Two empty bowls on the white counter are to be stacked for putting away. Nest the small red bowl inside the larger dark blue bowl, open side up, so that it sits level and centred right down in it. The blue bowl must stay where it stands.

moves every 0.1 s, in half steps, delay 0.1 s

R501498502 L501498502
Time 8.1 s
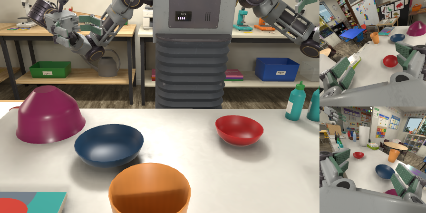C526 R442533448577516438436514424112e414573571 L602511427436537432429505570112e670556536

R510500499499498504500
R524506496494494510500
R544512493492488517500
R557518489490484523500
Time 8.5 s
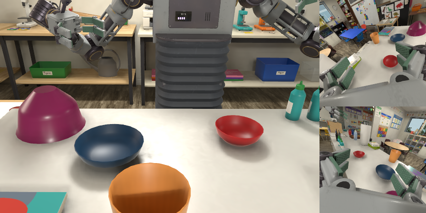C526 R447535447578520441439508421112e412573569 L602511427436537432429505570112e670556536

R567518488488482526500
R569518488487482528500
R572518489487482528500
R574518489487482528500
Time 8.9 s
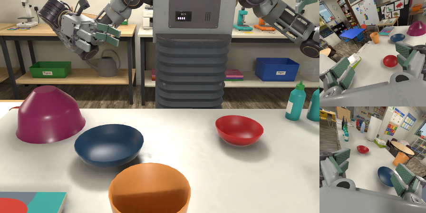C526 R461540444581531449450489414112e406569562 L603511427436537432429505570112e670556536

R573518487485480529500
R573516487485480531496
R573516487487482530500
R574516489487482528490
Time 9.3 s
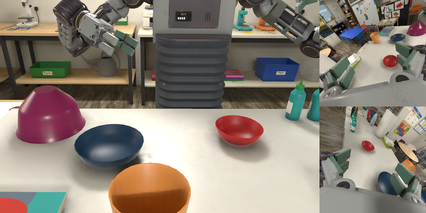C526 R477544440579544457467472410108e399561551 L603511427436537432429505570112e670556536

R566514491488482526500
R558512493490484523500e470444435
R550510493491488521492e482458441
R547510492491488519500e506494438
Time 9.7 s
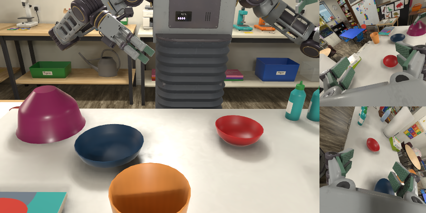C526 R490548437574556463485460410092e393551538 L603511427436537432429505570112e670556536

R551512490489486520500e533532431
R555512489489484522492e550548425
R565514489488484526500e560546416
R569516486487482528491e557528412
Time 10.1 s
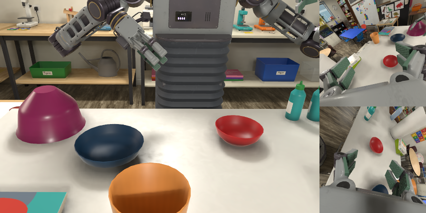C526 R501551435569563466500453412084e402558523 L603511427437537432429505570112e670556536

R571520485485482529500e553514413
R571522485485482529490e555506417
R569524486487482528500e557504421
R566524484487480528489e559500426
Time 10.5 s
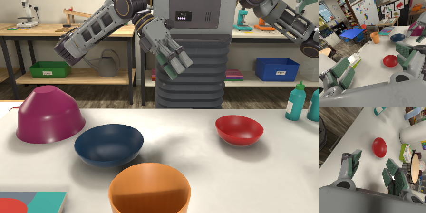C526 R516556431559574468522447418067e413560505 L603511427436537432429505570112e670556536

R564530483487480528500e561498432
R564532483487482528488e562496436
R559538482487482528500e559496443
R555540481487482528497e557496452
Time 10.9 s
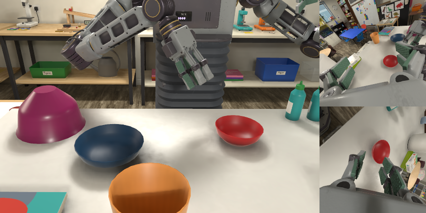C526 R529564427547583469544447427047e425560492 L603511427436537432429505570112e670556536

R543540482486482526500
R533538485489484522500
R521534486492488517500
R514526490493492512500
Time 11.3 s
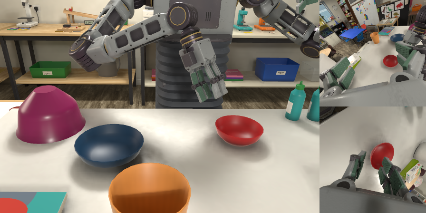C526 R537573423536587467561451437046e434558485 L603511427436537432429505570112e670556536

hold
R500500500
hold
R499498502
hold
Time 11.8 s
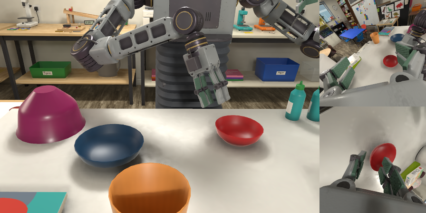C526 R538575422534588466563452439046e435558485 L603511427436537432429505570112e670556536

hold
R497496503
R497494505
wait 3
R501512496
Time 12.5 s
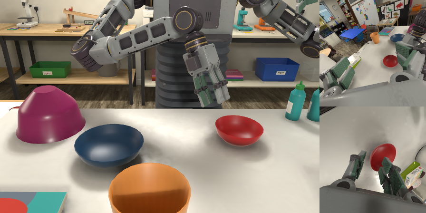C526 R538574422534588466563452439046e434558485 L603511427436537432429505570112e670556536

R503526489500500500495
R508540483
R509542481500500500488
R510540485
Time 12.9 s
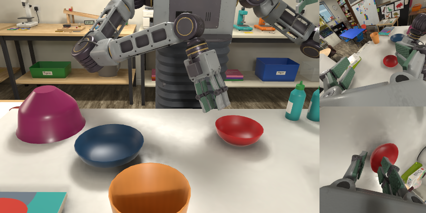C526 R539582419534588467563452439033e436560485 L603511427436537432429505570112e670556536

R509534487499500498495
R508524492
R505516495
R504506499e511508501
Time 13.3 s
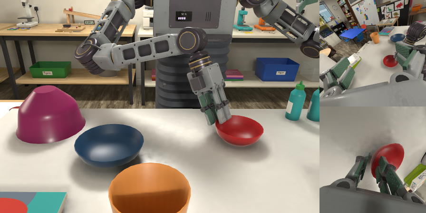C526 R541588416535588467563452439028e438561485 L603511427436537432429505570112e670556536

hold
hold
R496496501498500501472
hold
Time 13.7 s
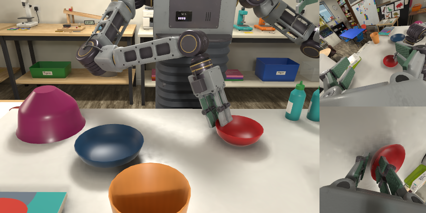C526 R542589416535588467563452439028e438562486 L603511427436537432429505570112e670556536

R498498501
hold
hold
hold
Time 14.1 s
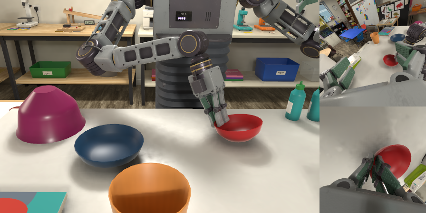C526 R542589416535587466563452439007e438562486 L603511427436537432429505570112e670556536

hold
hold
R494478502
R484460500500502500500
R459448492500506500500
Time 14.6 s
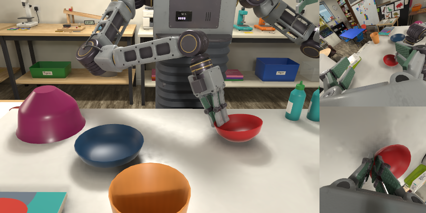C526 R541586416535587466563452439007e438561485 L603511427436537432429505570112e670556536

R432452487502510499500
R409460483502516501500 L497496503
R393468481502520501500e447484520
R387478478502522501500e445488527
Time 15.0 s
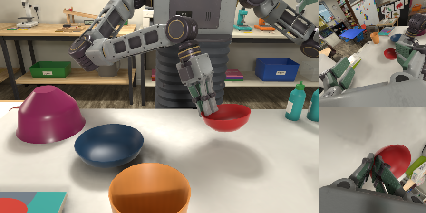C526 R526578413531588464557453433007e427557488 L603511427436537432429505570112e670556536

R389486478502524501500e448486528
R386490477503524503500e448482528
R386490477503524503500e450480530
R387494478504524501500
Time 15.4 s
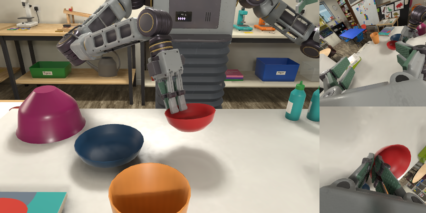C526 R500575408523589461544455422007e416553495 L603511427436537432429505570112e670556536

R387496478502524501500
R389500480502522501500
R393500479503522503500
R406502482502520501500
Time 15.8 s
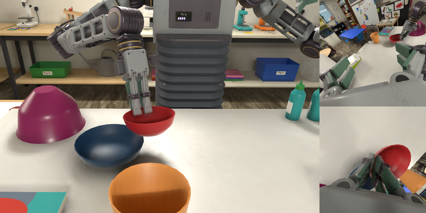C526 R480575404517590460533457416007e407549501 L603511427436537432429505570112e670556536

R419500484501516502500
R439500489501512502500
R459500494501510502500
R477500498
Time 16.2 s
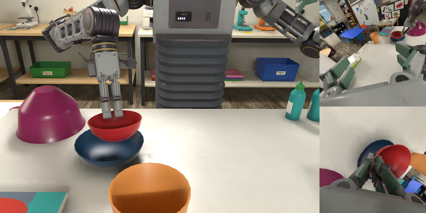C526 R464575401511591460524458412007e402546505 L602511427436537432429505570112e670556536

hold
hold
hold
hold
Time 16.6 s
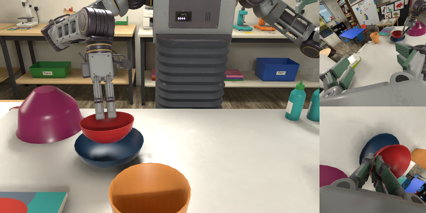C526 R462576401510591459523458412007e402546505 L603511427436537432429505570112e670556536

hold
R502496501
hold
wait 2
R499498498504500501500
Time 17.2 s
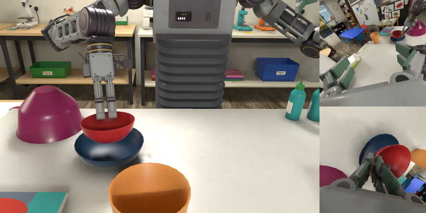C526 R463576400510591460523458412007e402546505 L603511427436537432429505570112e670556536

R501500496509500502500
R503506495514500505500
R501510498516500506500
R501512498518500506500
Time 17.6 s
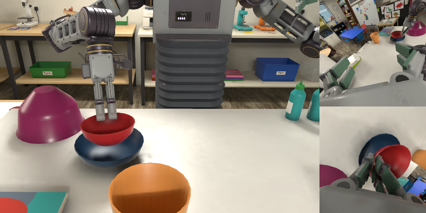C526 R463577399508594467523466409007e406546500 L603511427436537432429505570112e670556536

R500512500516500504500
R501512502514500505500
R501510502511500503500
R501512502507500502500e517510487
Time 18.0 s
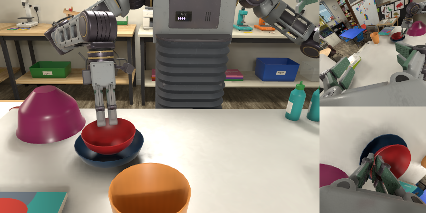C526 R463580399505597478524477406007e410546496 L603511427436537432429505570112e670556536

R499518502
R499518502
R499510502
R501504502
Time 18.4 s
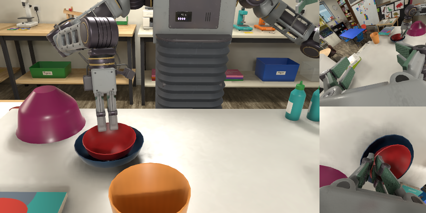C526 R463584399505598480524479405007e411548496 L603511427436537432429505570112e670556536

hold
hold
hold
R499496502500500500510
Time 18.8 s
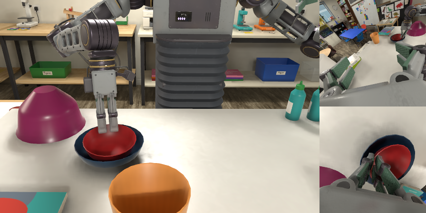C526 R463584399505598479524479405007e411548496 L603511427436537432429505570112e670556536

R499496502500500500509
hold
hold
R499490504
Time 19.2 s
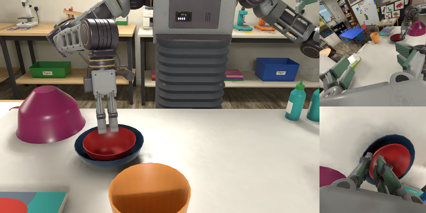C526 R463584399505598480524479405016e411548496 L603511427436537432429505570112e670556536

R498476507
R497454511
R496434516496500499500
R494418522489500497500
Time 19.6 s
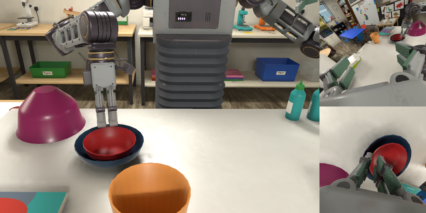C526 R463576401505598478525478406016e409546496 L603511427436537432429505570112e670556536

R489406530480502493500
R489404536475502492540
R489410538475502492540e460480544
R491426536478500494540e467484540
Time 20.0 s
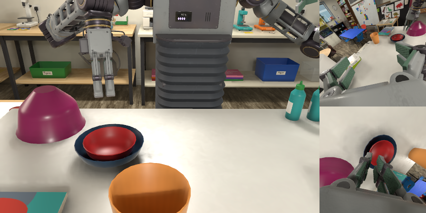C526 R461555408509591461522459411034e400540504 L603511427436537432429505570112e670556536

R492444531484500494540
R494464522491500496540
R496480509495500497540
R501496504500500500531
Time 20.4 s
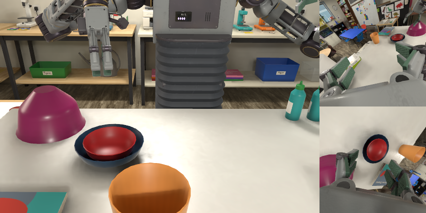C526 R460549412511588455521453414099e396537510 L603511427436537432429505570112e670556536

R501498502500500500500
hold
hold
hold
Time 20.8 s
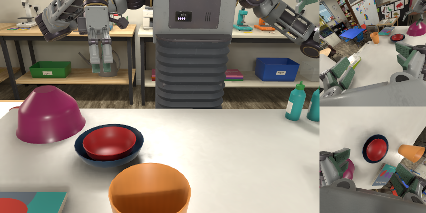C526 R460549412511588455521453414112e396537510 L603511427436537432429505570112e670556536

hold
hold
hold
hold
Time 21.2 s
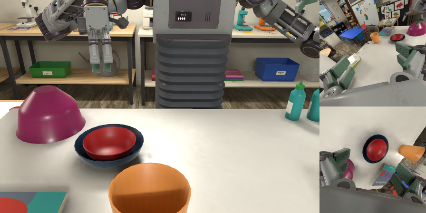C526 R460549412511588455521453414112e396537510 L603511427436537432429505570112e670556536

hold
hold
hold
hold
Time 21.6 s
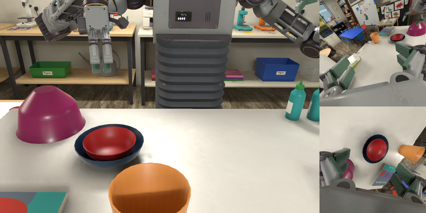C526 R460549412511588455521453414112e396537510 L603511427436537432429505570112e670556536

done
